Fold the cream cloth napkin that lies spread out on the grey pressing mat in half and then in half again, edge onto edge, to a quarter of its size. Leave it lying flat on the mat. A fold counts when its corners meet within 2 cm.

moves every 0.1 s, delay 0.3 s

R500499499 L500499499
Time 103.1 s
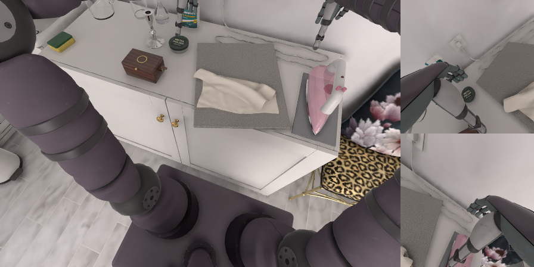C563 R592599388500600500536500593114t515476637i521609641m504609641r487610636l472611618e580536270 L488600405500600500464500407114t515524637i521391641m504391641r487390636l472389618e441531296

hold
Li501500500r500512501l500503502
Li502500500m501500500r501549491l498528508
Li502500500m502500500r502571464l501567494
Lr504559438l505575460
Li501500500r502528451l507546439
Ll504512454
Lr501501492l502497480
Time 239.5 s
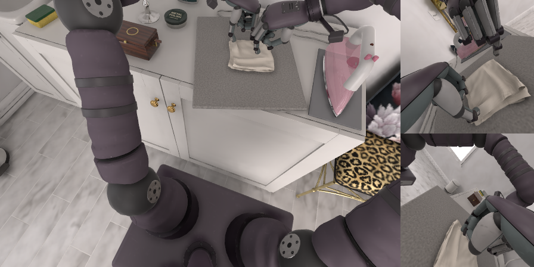C562 R550597372476595519403475503000t522546590i516542640m506535580r491532571l478532563e602545275 L540607402517598498402517509004t515493640i518476583m506474577r491468570l478468563e456546333

R519494495 L491486526i500500498
R511496496 L494493518
Li500499499
Li500499499
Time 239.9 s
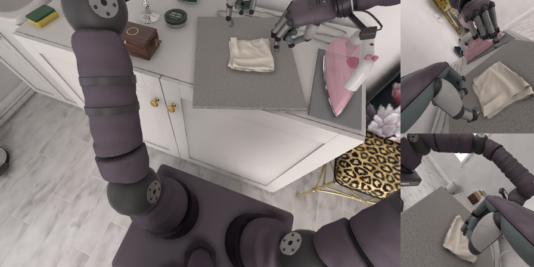C562 R560594370476595519403475503000t522546590i516542640m506535580r491532571l478532563e604545271 L536598410517598498402518509004t515493640i518475580m505474577r491468570l478468563e459549336

Li500499499
Li500499499
R498500501501500500500 L500500499i500499499
R490502508503500500500 L503502500499500501500i500499499
R479505516507500500500 L508505501498500503500i500499499
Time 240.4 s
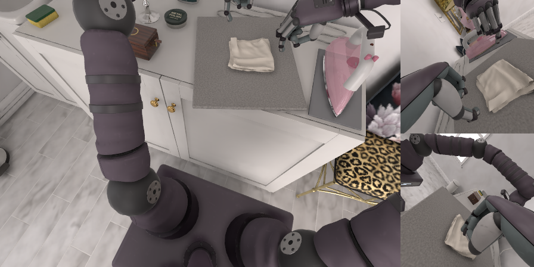C562 R561593369476595518403475503000t522546590i516542640m506535580r491532571l478532563e604545271 L536597412517598498402517509005t515493640i518474579m505474577r491468570l478468563e460550338

R467509527511500500500 L512508501496501505500i500499499
R459511534514500500500 L515511502495501506500i500500499
R454511538516500500500 L515513501495501506500
R453512539516501499500 L514516500495500506500
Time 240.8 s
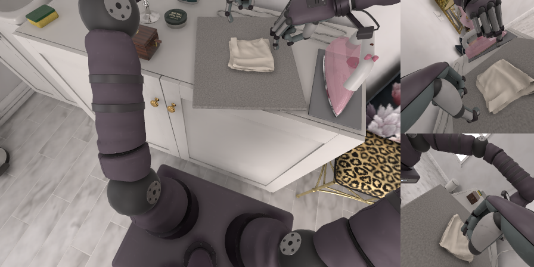C562 R555595375476594525403475501000t522546590i516542640m506535580r491532571l478532563e603546274 L538599413514599496401515509005t515493640i518472577m505474577r491468570l478468563e463552340

R453515538517501499500 L512516498495500506500
R456520536516500500500 L510517497495500506500
R468524529514500500500 L507515497495500505500
R480525520511500500500 L505512497496501504500
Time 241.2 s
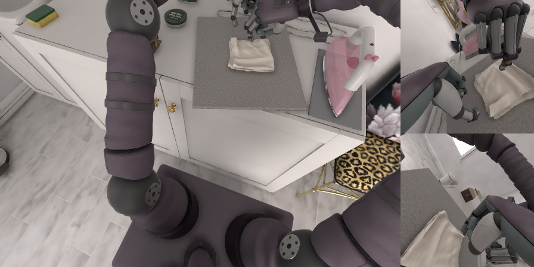C562 R538600390477588542403476497000t522546590i516542640m506535580r491532571l478532563e599549283 L543605412507599489401508509005t515493640i518473577m505474577r491468570l478468563e471557344

R489523512509500500500 L503508497497501503500
R494520507507500500500 L501506497
R498516504 L500506497499500502500
R500513501 L499506497
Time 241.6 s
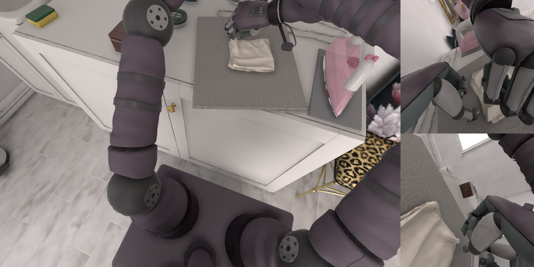C562 R529608399477581554403477493000t522546590i516542640m506535580r491532571l478532563e598553289 L544610411501599483400503510005t515493640i518473577m505474577r491468570l478468563e476561346

R502510499 L500504497
R502508499 L500503497
R501505499
R500503499
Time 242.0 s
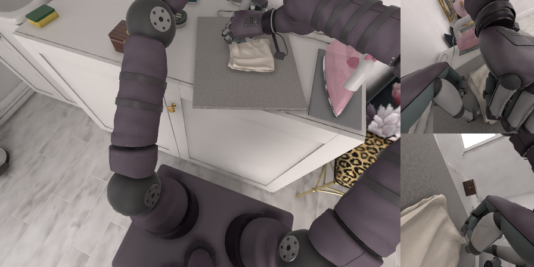C562 R529614401477579557403477493000t522546590i516542640m506535580r491532571l478532563e600556291 L544612411499598482400501510005t515493640i518473577m505474577r491468570l478468563e476562346

R500502499
hold
hold
hold
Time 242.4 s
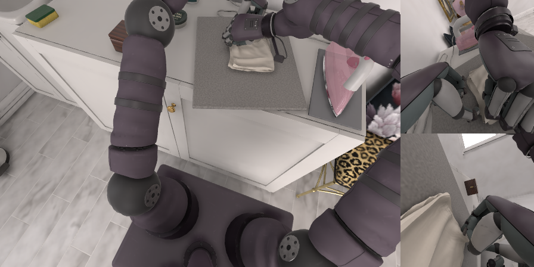C562 R529616401477579557403477492000t522546590i516542640m506535580r491532571l478532563e600556291 L544613410499598482400501509005t515493640i518473577m505474577r491468570l478468563e476561346

R500500499 L499503498
R500501499 L498507497
L498508497
L499507498
L499504499
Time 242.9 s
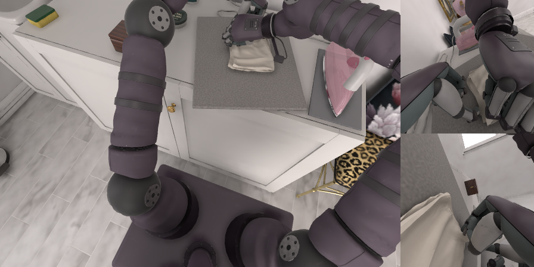C562 R529616401477579557403477492000t522546590i516543640m506535580r491532571l478532563e600556291 L544613410499598482400501509005t515494640i518473577m505474577r491468570l478468563e475561346

hold
L497502498
L494502498
L492502498
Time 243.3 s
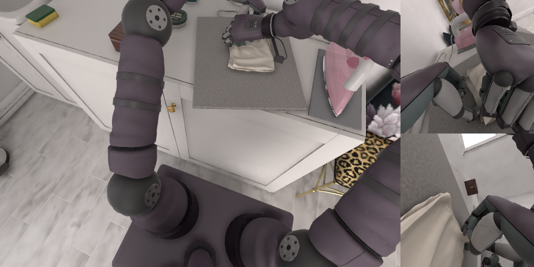C562 R529616401477579557403477492000t522546590i516543640m506535580r491532571l478532563e600556291 L544615410499598482400501509005t516493640i518473577m505474577r491468570l478468563e475561346

L491502499
L491502499
Ri500499500 L491502499
hold
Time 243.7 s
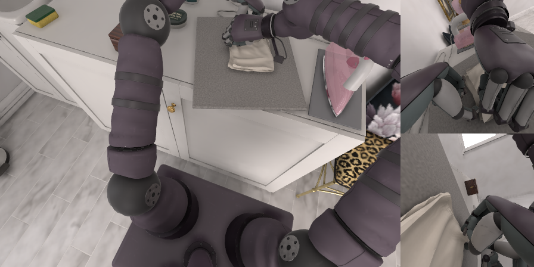C562 R529616401477579557403477492000t522546590i515543641m506535580r491532571l478532563e600556291 L542615410499598482400501510002t515490639i518473577m505474577r491468570l478468563e473560345

L496502499
hold
Ri500499500
hold
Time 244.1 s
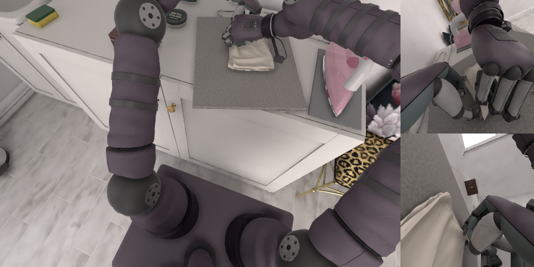C562 R529616401477579557403477492000t522546590i515542641m506535580r491532571l478532563e600556291 L540615410499598482400501510001t516489640i518473577m505474577r491468570l478468563e472559345

L498502499
L496502499
L494502499
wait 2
L499500499
L500497499
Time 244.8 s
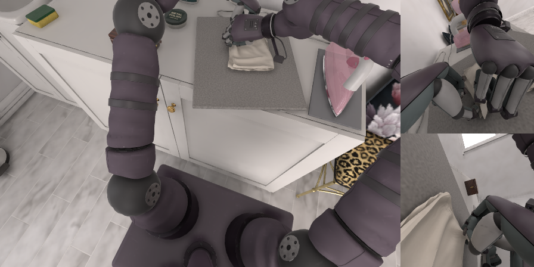C562 R529616401477579557403477492000t522546590i515542641m506535580r491532571l478532563e600556291 L539615410499598482400501510001t516489640i518473577m505474577r491468570l478468563e471559345

L501491501
L502484504
R500497500 L500476507
R499492499 L497472510
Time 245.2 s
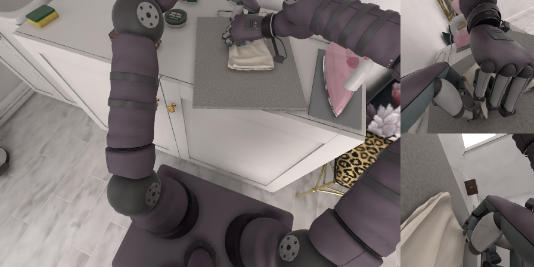C562 R529616401477579557403477492000t522546590i516542641m506535580r491532571l478532563e600556291 L539614410499598482400501510005t515493640i518473577m505474577r491468570l478468563e471559345

R498483497 L493473511
R498474492i500501500 L491476509
R507468484 L491484506
R517467477 L493490503
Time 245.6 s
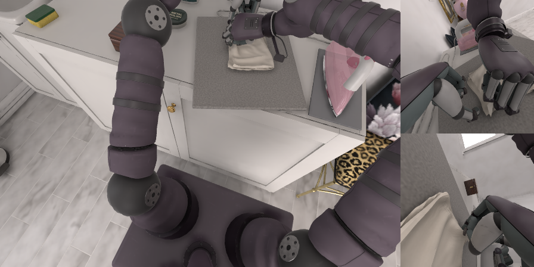C562 R529613401477579557403477493000t522546590i516542641m506535580r491532571l478532563e600555291 L538605414499598482400501510005t515493640i518473577m505474577r491468570l478468563e476562346

R525473475 L496495501
R528481476
R529487476
R531488476
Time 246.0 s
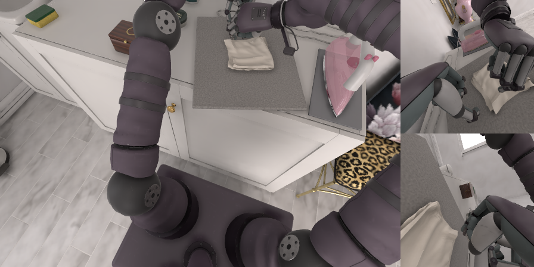C562 R534602394477579558403478493000t522546590i516543641m506535580r491532571l478532563e601549282 L536601416500598482400501509005t515493640i518473577m505474577r491468570l478468563e479564347

R529490477
R524491480
R518494485
R513495489
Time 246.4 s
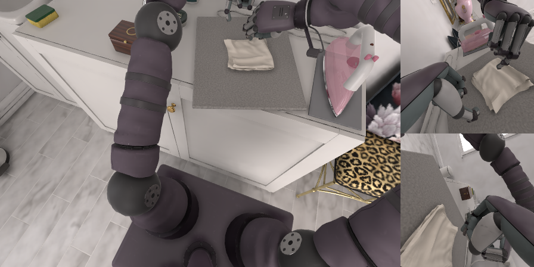C562 R546598385477579558403477493000t522546590i516543641m506535580r491532571l478532563e605546271 L536601416499598482400501510005t515493640i518473577m505474577r491468570l478468563e480565348

R508497493
hold
hold
hold
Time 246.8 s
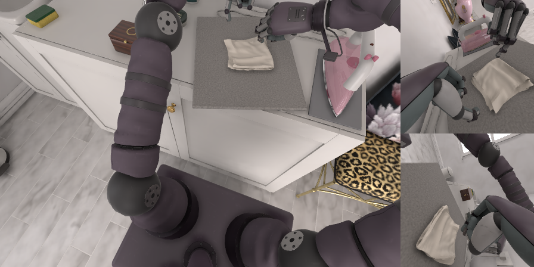C562 R550596381477579557403477492000t522546590i516543641m506535580r491532571l478532563e607545266 L536601416499598482400501510005t515493640i518473577m505474577r491468570l478468563e480565348

hold
R494505510
R487511521
R479519534
R476524540
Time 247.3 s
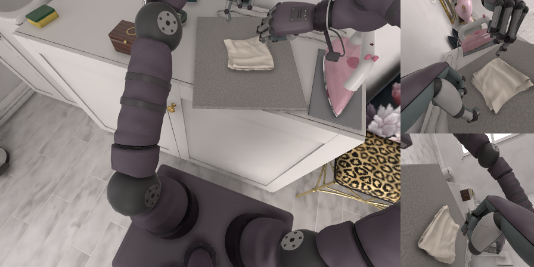C562 R550597382477579557403477493000t522546590i516543641m506535580r491532571l478532563e607545267 L536601416499598482400501510005t515493640i518473577m505474577r491468570l478468563e480565348

R478525536
R484523527
R490520516
R495517510
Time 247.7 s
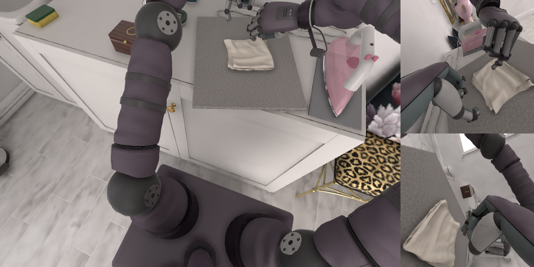C562 R542605395477579557403477492000t522546590i516543641m506535580r491532571l478532563e605552282 L536601416499598482400501510005t515493640i518473577m505474577r491468570l478468563e479565348

R497515505
R499512502
R500510499
R502508499
